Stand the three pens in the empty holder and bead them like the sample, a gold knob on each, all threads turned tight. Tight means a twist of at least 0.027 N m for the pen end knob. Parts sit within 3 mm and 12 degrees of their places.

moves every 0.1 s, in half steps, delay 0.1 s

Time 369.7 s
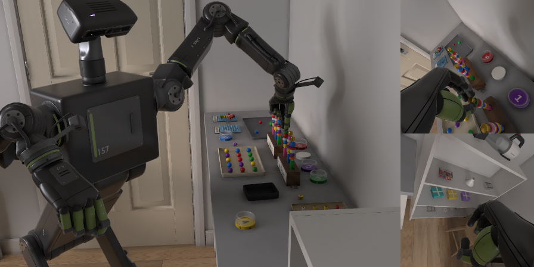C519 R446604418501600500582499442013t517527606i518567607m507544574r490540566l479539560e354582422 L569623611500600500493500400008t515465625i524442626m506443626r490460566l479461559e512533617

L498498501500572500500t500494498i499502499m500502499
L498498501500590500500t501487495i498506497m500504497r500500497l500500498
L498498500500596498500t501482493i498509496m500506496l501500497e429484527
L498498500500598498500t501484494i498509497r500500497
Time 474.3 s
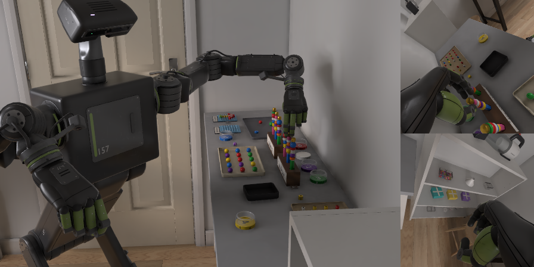C519 R446604418501600500582499442013t517527606i518567607m507544574r490540566l479539560e354582422 L569624597500600501510499600018t516469624i524437625m506437625r490460564l479461559e504575641

L498496500499416498500
L500496498499420498500t500494500i500504501m500505500
L500496498499432498500
L501498496498450500500t500494500i500505500m500506500
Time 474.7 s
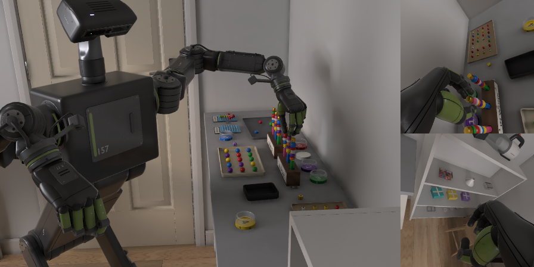C519 R446604418501600500582499442013t517527606i518567607m507544574r490540566l479539560e354582422 L569624597500600501449499586018t515469625i524437625m506437626r490460566l479460559e490569646

L500498498500474500500t500494500i500507500m500506500
Lt500499500i500507500m500506500
Lt500497499i500502499m500502499
L500500498500506500500t501489496i499503497m500504497r500500499l500500499
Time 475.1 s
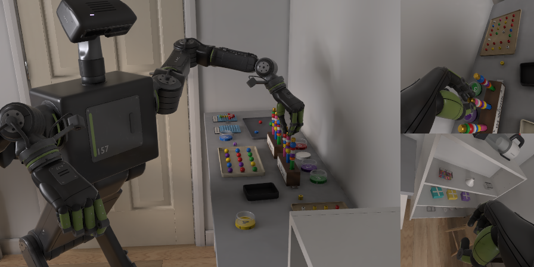C519 R446604418501600500582499442013t517527606i518567607m507544574r490540566l479539560e354582422 L569624597500600501431500572008t515465625i524443627m506443627r490460566l479460559e486564646

L500500498500524500500t502481493i498505497m500505496r500500497l500500497
L500500498500542500500t502480493i498508497m500508496
L500500498500554502500t501483494r500500497
L500500498500562502500i498510496m499509496r500500497l501499498
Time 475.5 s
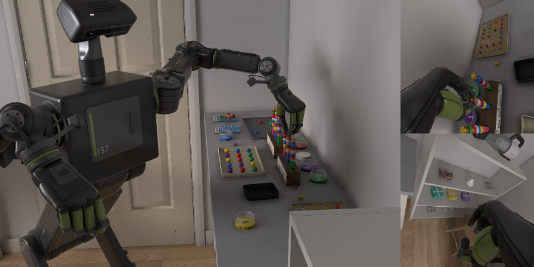C519 R446604418501600500582499442013t517527606i518567607m507544574r490540566l479539560e354582422 L569624597501600501444500583005t516462624i524442626m506442625r490460563l479460557e489568646

L500500498502566500500l501499498
L500500498502566500500t498484494r500500497l501499498
L499500498500564500500m500506497l500500498
L499500498500562500500t496484494r500499497l500500498
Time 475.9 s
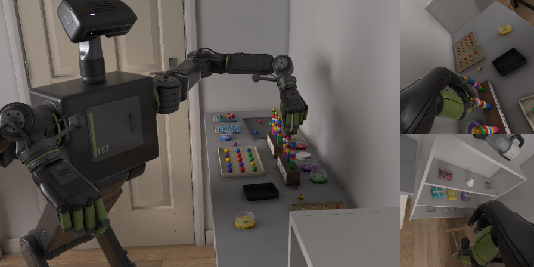C519 R446604418501600500582499442013t517527606i518567607m507544574r490540566l479539560e354582422 L569624597500600501489499599004t519462624i524442625m505445625r490460560l479459554e499574644

L499498498501554502500
L499498498501540502500t495484494m501503498r500499498l500499498
L497498497500520500500
Lt492485494i497511496r500499499
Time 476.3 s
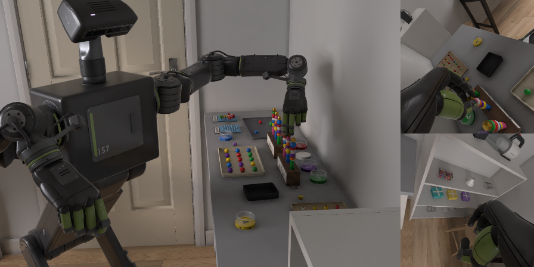C519 R446604418501600500582499442013t517527606i518567607m507544574r490540566l479539560e354582422 L570624597500600500529500596002t520461624i524442626m505447624r490459557l479459552e509576639

hold
hold
Lt494491497i499507498m500501500
Lt499498500i500501500m500501500
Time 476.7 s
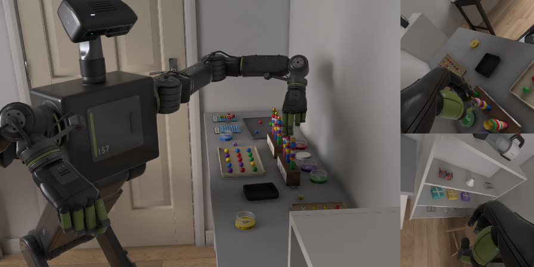C519 R446604418501600500582499442013t517527606i518567607m507544574r490540566l479539560e354582423 L569624597500600500531500595003t521461624i524441626m506447624r490458556l478458551e509576639

Lt500502500i500498500m500498500
Lt500503500i500497500m500496500
hold
hold
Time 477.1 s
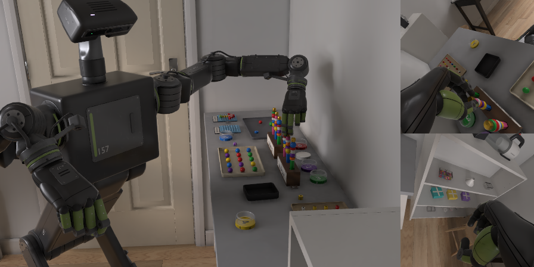C519 R446604418501600500582499442013t517527606i518567607m507544574r490540566l479539560e354582422 L569624597500600500532500595007t522464624i524439626m506446624r490458556l478458551e509576639

Li500501500
hold
Lt498506500i500496500m500494501r500501502l500501501
Lt496506500m501493501r500501504l500501503
Lt495505500m501493501l500501503
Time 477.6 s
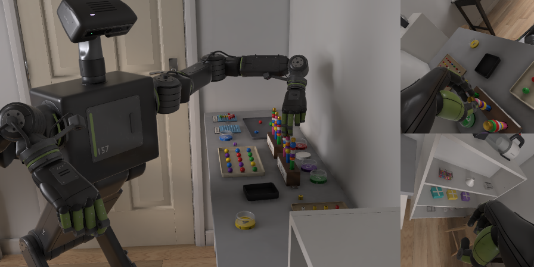C519 R446604418501600500582499442013t517527606i518567607m507544574r490540566l479539560e354582422 L569624597500600500531500595012t521466624i524438626m506442624r490458557l478459551e509576639

Lt496503500i499499499r500501506l501501506
hold
Lr500500504l501501504
Lt499500500r500500502l500500502
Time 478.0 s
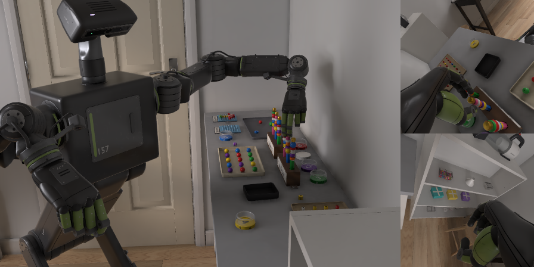C519 R446604418501600500582499442013t517527606i518567607m507544574r490540566l479539560e354582422 L569624597500600500531500595022t516471624i524435625m507435625r490460563l479460557e509576639

Lt499500500r500500502l500500501
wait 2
L498498500t500498500m500501500
L496498501t500494499i500502500m500503499r500500498l500500499
Lt500495500i500504500m500505500r499500500l500501500
L496498499t500496500m500505500
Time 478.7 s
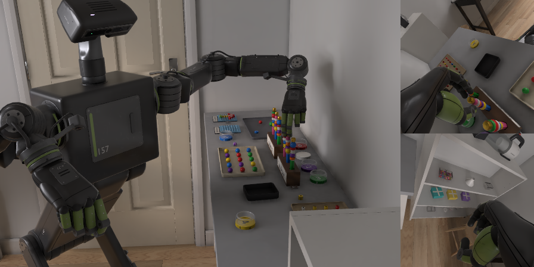C519 R446604418501600500582499442013t517527606i518567607m507544574r490540566l479539560e354582422 L569624598500600500531500595020t515470624i523435625m507436625r490460566l479461559e509576639

Lt500497500i500504500m500504500r500500501l500500501
Lt500496500i500504500m500505500
Li500504500m500505500
Lt500501500i500504500m500499500
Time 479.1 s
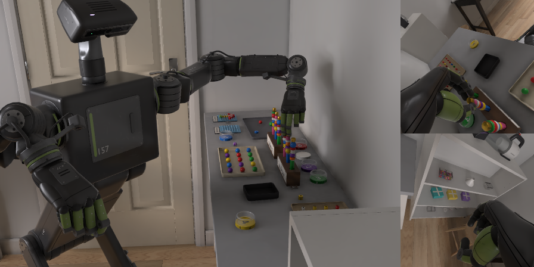C519 R446604418501600500582499442013t517527606i518567607m507544574r490540566l479539560e354582422 L568624598500600500531500595010t515466624i523440625m507441625r490460566l478461560e509576639

Li500504500
Li500504500
Li500505500
Li500505500
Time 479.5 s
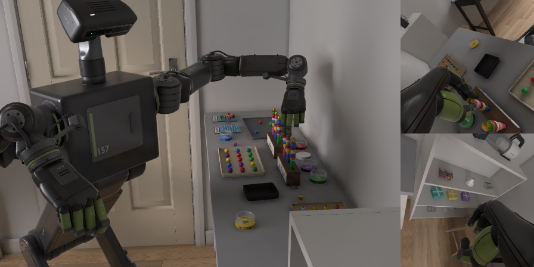C519 R446604418501600500582499442013t517527606i518567607m507544574r490540566l479539560e354582422 L568624598500600500531500595010t515467625i524444625m507440625r490460566l478461560e509576639

Lt500496499i500501499m500502499
Lt500494499i499500499m500503499r500500498l501500498
Li499500499r500500497
L500498498m499503499r500500497l501500497
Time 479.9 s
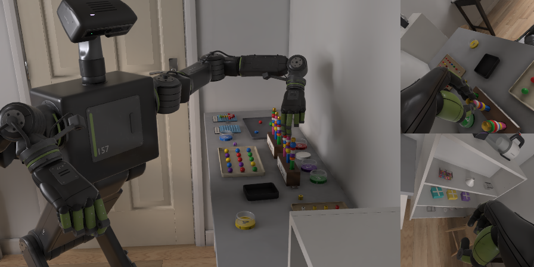C519 R446604418501600500582499442013t517527606i518567607m507544574r490540566l479539560e354582422 L568624598500600500531500595007t515465624i524447625m507441625r490460566l479461559e509576639

L502498499t500495499i500502500m499504499r500500497
L505498497i500503499r500500497l500500498
L505498497t500494498l500500498
Lm500505498r500499498l500499498
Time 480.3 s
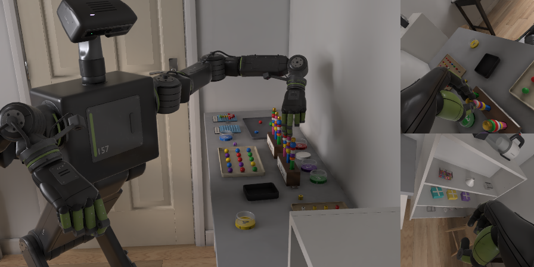C519 R446604418501600500582499442013t517527606i518567607m507544574r490540566l479539560e354582422 L569624597500600500531500595006t515464624i523448625m506441625r490460562l479461556e509576639

L502498499t500494498r500499498l500499498
hold
Lr499499498l500499498
Lt500493498m500506498
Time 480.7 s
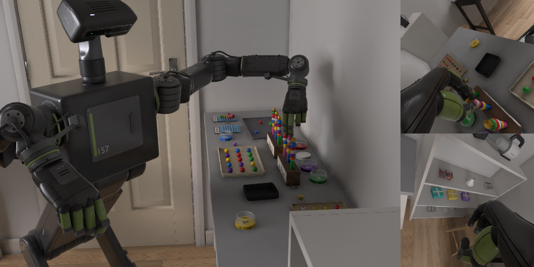C519 R446604418501600500582499442013t517527606i518567607m507544574r490540566l479539560e354582422 L570624597500600500531500595005t515464624i523449624m506441626r490459559l479460554e510577639

L499498498
L497498497r500499499
L494498499
Lt499493498
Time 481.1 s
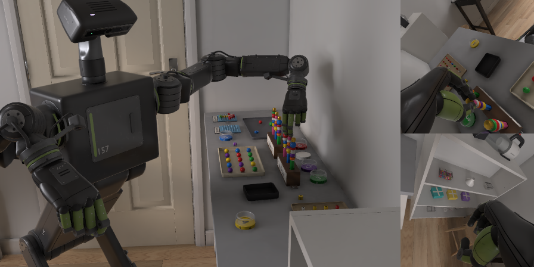C519 R446604418501600500582499442013t517527606i518567607m507544574r490540566l479539560e354582422 L569624597500600500531500595005t515464624i523449624m506441626r490458558l478459552e510576639

Lt499494498m500504498
Lt500498499i500501500m500501499
Lt500501500i500499500m500499500
Lt500503500i500497500m500497500
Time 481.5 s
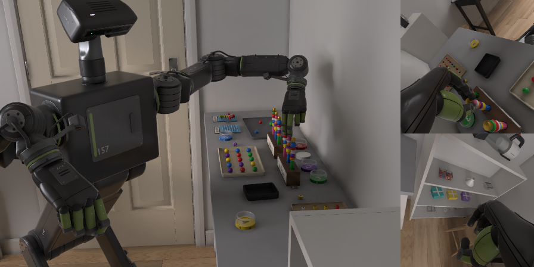C519 R446604418501600500582499442013t517527606i518567607m507544574r490540566l479539560e354582422 L569624597500600500531500595006t515465624i524448625m506441626r490458557l478459552e509576639

hold
hold
Lt500505500i500491500m500496500r500500502l500500502
Li500490501r500500504l501502503
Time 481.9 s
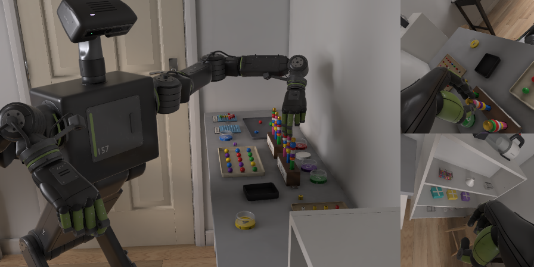C519 R446604418501600500582499442013t517527606i518567607m507544574r490540566l479539560e354582422 L569624597500600500531500595011t515467624i524445624m506438626r490458557l478459552e509576639

Li500491501r500501504l501503503
Ll500502503
Lr500500502l500501502
Lr500500502
Lr500500502l501500502
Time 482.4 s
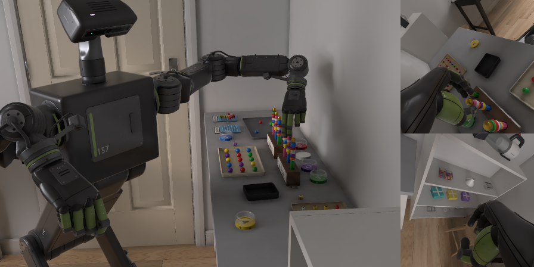C519 R446604418501600500582499442013t517527606i518567607m507544574r490540566l479539560e354582422 L569624597500600500531500595022t515472624i524435625m506434626r490459562l478462557e509576639

Lr500500502
Lr500500502
L500494498l500499501
L499484498r500501501
L499468498r500501501
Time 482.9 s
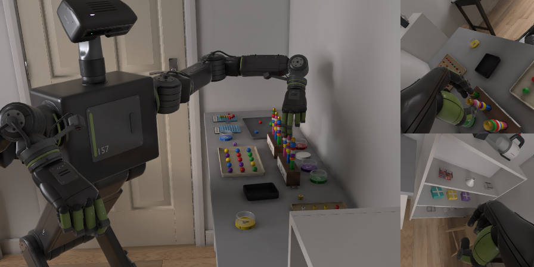C519 R446604418501600500582499442013t517527606i518567607m507544574r490540566l479539560e354582422 L569623597500600500531500595022t515472624i524435625m506434626r490459565l479461559e509576639

L499450498502498500500
L498436500500496500500t500506500i500494500m500494500
L491440504500488500500t500514500i500486500m500486500
L485448509500478500500i500487500
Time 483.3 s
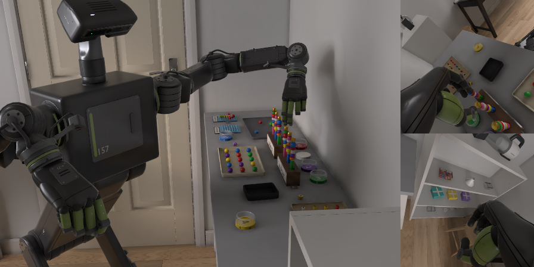C519 R446604418501600500582499442013t517527606i518567607m507544574r490540566l479539560e354582422 L569612598500600500528500596029t515475624i524432625m506431626r490460566l479461559e510576639

L482452512500470500500
L482456514500468500500
L481456516500468500500t500511500i500489500m500490500
L482456514500468500500
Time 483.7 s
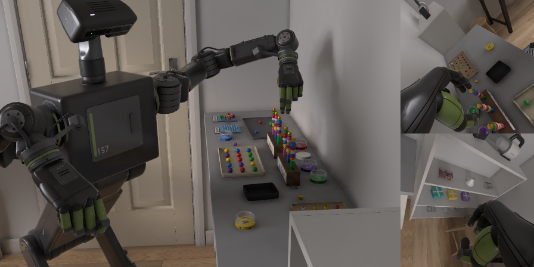C519 R446604418501600500582499442013t517527606i518567607m507544574r490540566l479539560e354582422 L565602601500600501506499600051t515486624i524421625m506420626r490460566l479461559e503574642

L480458513500468500500
L482458514500466500500
L482458514500466500500
L482458514500468500500
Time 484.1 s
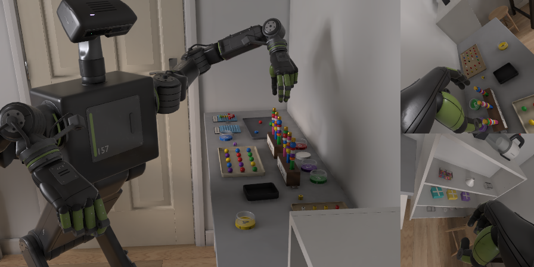C519 R446604418501600500582499442013t517527606i518567607m507544574r490540566l479539560e354582422 L561593604500600501481499598070t515495624i524411625m507411626r490460566l479461559e494572645

L484464513500474500500
L488472507500480500500
L495484503500488500500
hold
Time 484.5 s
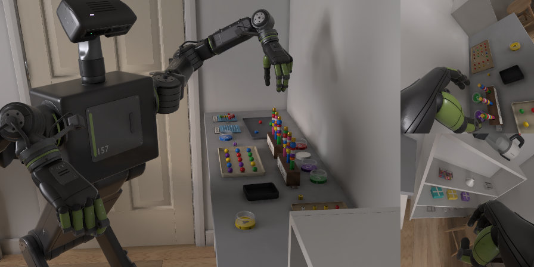C519 R446604418501600500582499442013t517527606i518567607m507544574r490540566l479539560e354582422 L558586607500600501463499593070t515495624i524411625m507411626r490460566l479461559e487569646

hold
hold
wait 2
L501500496
hold
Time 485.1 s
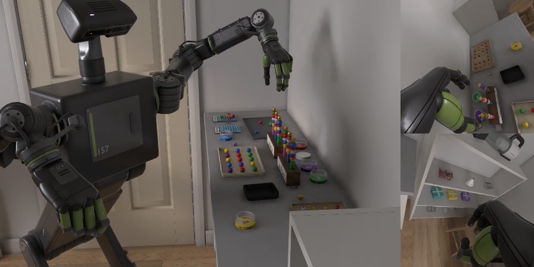C519 R446604418501600500582499442013t517527606i518567607m507544574r490540566l479539560e354582422 L558586607500600501462499593070t515495624i524411625m507411626r490460566l479461559e487569647

hold
hold
L500498498
hold
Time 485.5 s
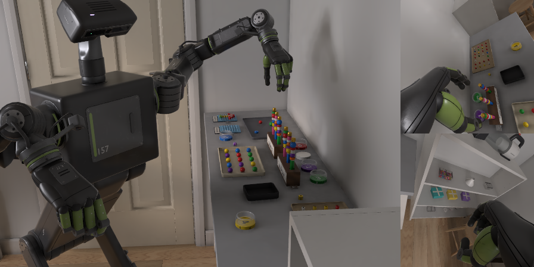C519 R446604418501600500582499442013t517527606i518567607m507544574r490540566l479539560e354582422 L558586607500600501462499593070t515495624i524411625m507411626r490460566l479461559e487569646

hold
hold
hold
hold
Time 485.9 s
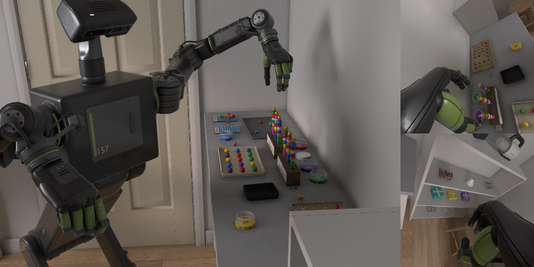C519 R446604418501600500582499442013t517527606i518567607m507544574r490540566l479539560e354582422 L558586607500600501462499593070t515495624i524411625m507411626r490460566l479461559e487569646

done
